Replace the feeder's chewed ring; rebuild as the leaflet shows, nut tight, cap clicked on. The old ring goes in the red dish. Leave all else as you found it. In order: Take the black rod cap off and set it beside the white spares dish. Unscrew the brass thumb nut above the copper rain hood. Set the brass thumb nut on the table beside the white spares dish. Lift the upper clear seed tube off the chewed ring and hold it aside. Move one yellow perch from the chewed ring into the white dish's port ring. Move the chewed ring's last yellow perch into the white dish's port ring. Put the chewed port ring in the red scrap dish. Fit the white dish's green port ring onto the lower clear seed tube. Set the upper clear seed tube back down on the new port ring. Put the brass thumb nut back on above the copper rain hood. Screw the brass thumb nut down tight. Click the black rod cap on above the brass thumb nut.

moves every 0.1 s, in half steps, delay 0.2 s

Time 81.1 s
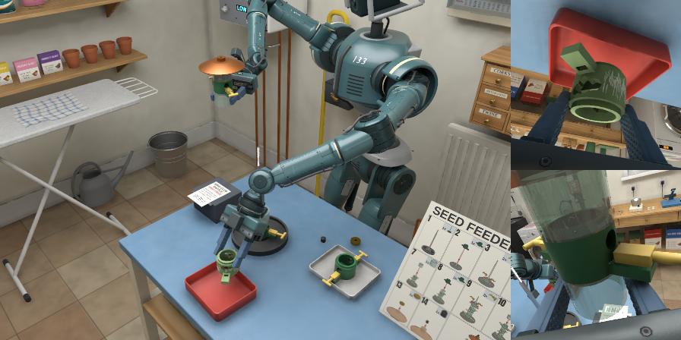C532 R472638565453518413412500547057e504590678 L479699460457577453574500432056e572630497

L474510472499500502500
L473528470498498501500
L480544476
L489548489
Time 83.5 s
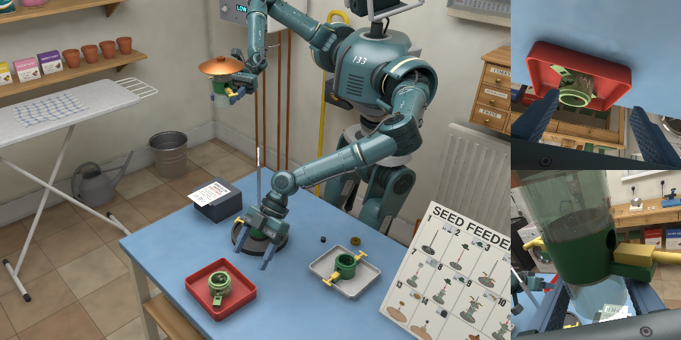C532 R472638565453518413412500547057e504590678 L502701465454576454571500429080e592628489

L626502526502508499500
L626504526500508500500
L626508526500508500500
L626510524501508498500
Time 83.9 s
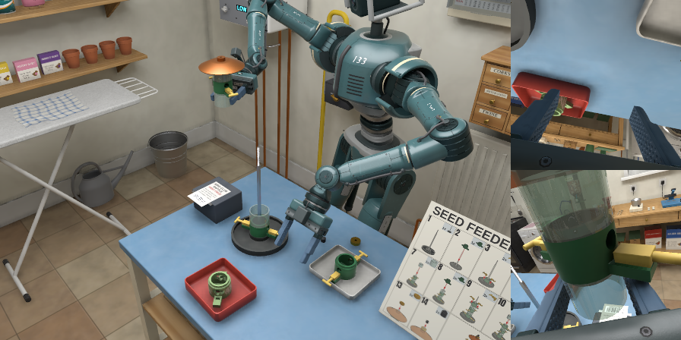C532 R472638565453518413412500547057e504590678 L526701470452576457567500426080e621630487

L626512524501508498500
L620514524500506500500
L610514524500506500500e616514567
L585510517e587510559
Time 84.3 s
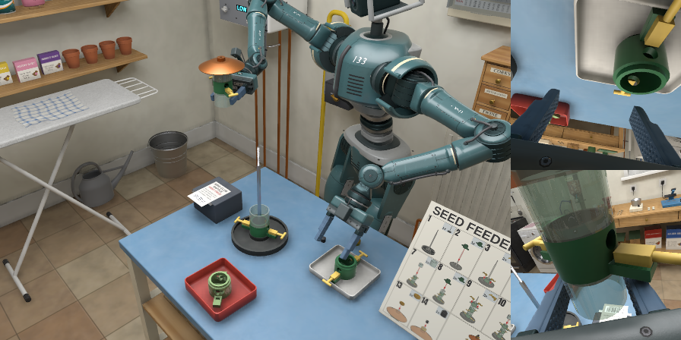C532 R472638565453518413412500547057e504590678 L552704475450576459563500422080e650635496

L557506511502504501500e556502544
L529504506
hold
hold
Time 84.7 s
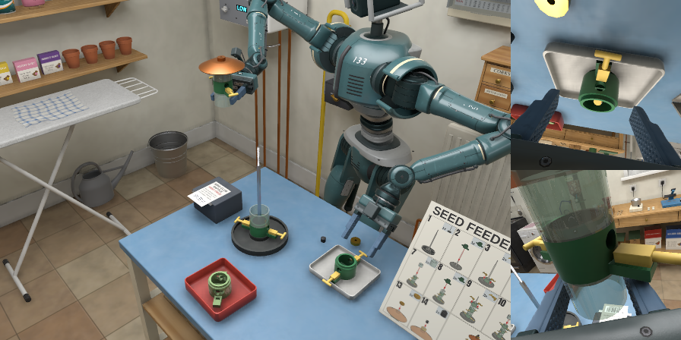C532 R472638565453518413412500547057e504590678 L566705478448576461561501421080e664636506

hold
L487512486
L472522472498504499500
L462528465
